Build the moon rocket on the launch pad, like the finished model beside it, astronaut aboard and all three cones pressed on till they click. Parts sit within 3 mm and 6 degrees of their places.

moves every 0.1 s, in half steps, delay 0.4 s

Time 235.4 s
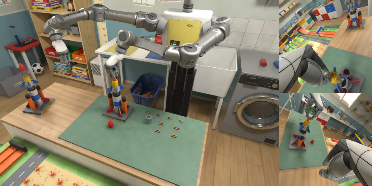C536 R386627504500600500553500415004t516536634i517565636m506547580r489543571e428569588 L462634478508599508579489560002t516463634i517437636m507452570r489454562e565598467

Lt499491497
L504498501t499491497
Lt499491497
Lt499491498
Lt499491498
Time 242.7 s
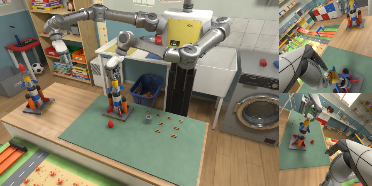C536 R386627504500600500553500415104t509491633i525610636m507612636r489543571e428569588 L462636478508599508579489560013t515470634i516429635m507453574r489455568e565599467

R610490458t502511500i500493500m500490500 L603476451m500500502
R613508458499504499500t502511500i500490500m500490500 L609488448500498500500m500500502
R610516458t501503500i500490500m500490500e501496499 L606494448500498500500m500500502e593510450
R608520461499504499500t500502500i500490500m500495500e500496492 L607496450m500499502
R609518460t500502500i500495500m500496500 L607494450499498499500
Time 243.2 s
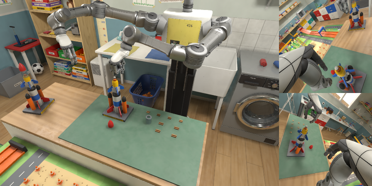C536 R399617499500600501552501415073t512508634i525599635m507596635r489543571e429564592 L472627473507600507579491561012t515470634i516429635m507453577r489456571e573596459

R612518459499502499500t500499500i501500500m500499500 L610494450
R612516459499504499500t500504500i500499500m500496500r500501499 L610494450500498500500
R612516459t500501500i500498500m500499500r500501500 L609494448
R612516459t500503500m500499500 L609496448499498499500
R610518458497502500500t500499500m500501500r500500501 L609496448497498500500
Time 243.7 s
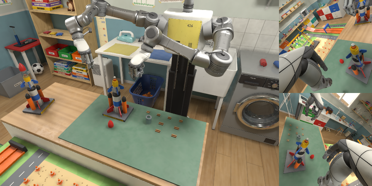C536 R427620488500600501549501413051t513517634i525585636m506584635r489543571e430562593 L499625459505600506578492562012t515470634i516429635m507453580r489456571e598599446

R609518460497504500500t500499500i500499500e497516439 L609496448
R609518460500504500500t500499500e498516432 L609494448
R612516459500504500500 L610492450500498500500
R612518459499504499500t500501500 L609492448499498501500
R610518461 L607494450e611488522
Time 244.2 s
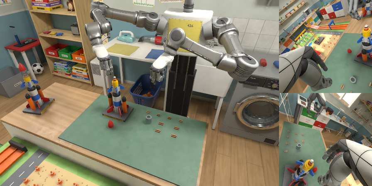C536 R455625476500600500547500412047t513519634i525583636m506582635r489544571e428566584 L526624446504600504577494563013t515470634i516429635m507453580r489456571e626602441

R609518460499502499500 L607496450497498500500
R609520460499504499500 L607494450
R605532461 L607494450
R596548464500504500500 L607494450499498501500
R582570470 L606494451
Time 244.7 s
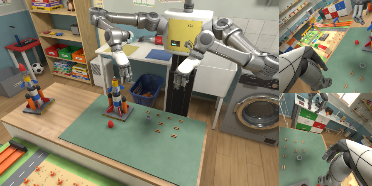C536 R482630466500600500544500410047t513519634i525583636m506582635r489544571e429571566 L553622432502600504576496564013t515470634i516429635m507453580r489456571e656601444

R564586478497504500500e529578440 L606494451499498501500
R539602487e523582464 L603494451
R518612495499504499500 L603496451499498501500
R504618501 L602504453497498500500
R497616503499504499500 L593514456497498500500
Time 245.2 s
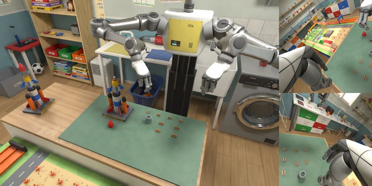C536 R508641455500600501542501409047t513519634i525583636m506582635r489544571e435585542 L580621419501600502576498565013t515470634i516429635m507453580r489456571e682596455

R497614503 L571530468
R497606503499502501500 L546536480500498500500
R497584503e517554505 L520524494
R497558503e513536504
R497526503e506518503 L497496503
